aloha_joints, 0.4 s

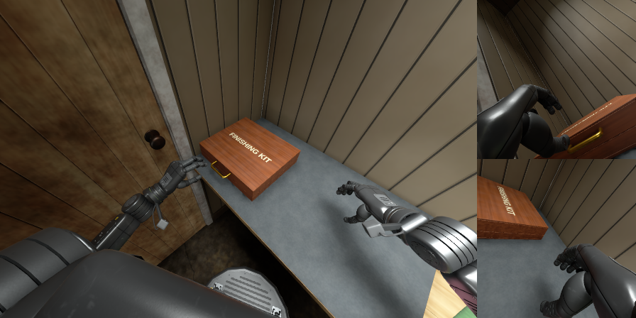R joints 7 57 -18 136 36 -60 39, 390 -208 954, 20 19 -96, 94 24 24, 66, tips 15 6 124, 21 87 125, 4 87 125, -13 88 122, -27 90 109. L joints -29 32 11 114 -26 30 61, 378 271 948, 79 -44 -43, -37 21 -90, 45, tips 15 -17 124, 24 -77 125, 6 -77 125, -10 -40 66, -21 -39 59. Torso joints 342. Base. Head 18 48. Camera 69 24 1431, 63 21 -75, 31 -95 0
[-0.508, 0.556, 0.201, 1.987, -0.455, 0.525, 1.063, 0.47, 0.015, -0.017, 0.124, 0.024, -0.077, 0.125, 0.006, -0.077, 0.125, -0.010, -0.040, 0.066, -0.021, -0.039, 0.059, 0.118, 0.987, -0.320, 2.368, 0.621, -1.047, 0.674, 0.69, 0.015, 0.006, 0.124, 0.021, 0.087, 0.125, 0.004, 0.087, 0.125, -0.013, 0.088, 0.122, -0.027, 0.090, 0.109, 0.342, 0.000, 0.000, 0.000, 0.316, 0.839]

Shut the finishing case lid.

done
